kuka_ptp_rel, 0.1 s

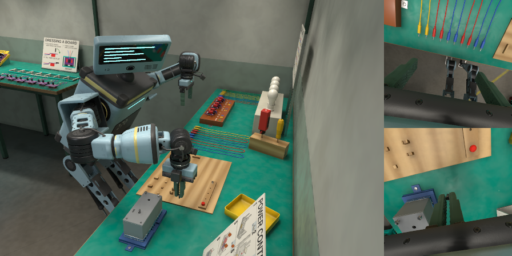R joints 132 58 -97 83 96 -93 -65, 560 -413 95, 0 0 -100, 100 0 0, 8. L joints 142 51 -79 126 118 -104 80, 364 208 211, 1 1 -100, 0 -100 -1, 110. Torso joints 367. Base. Camera 828 -1160 732, -27 86 -43, 95 31 4

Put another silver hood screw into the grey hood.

R: PTP_REL {A1 2.59, A2 2.20, A3 -1.73, A4 -0.19, A5 0.50, A6 -0.75, A7 -2.49}
R: GRIP(0.0)
L: PTP_REL {A1 0.43, A2 -0.09, A3 0.24, A4 -0.21, A5 0.37, A6 -0.28, A7 0.05}
SET_torso({t1 -2.8})
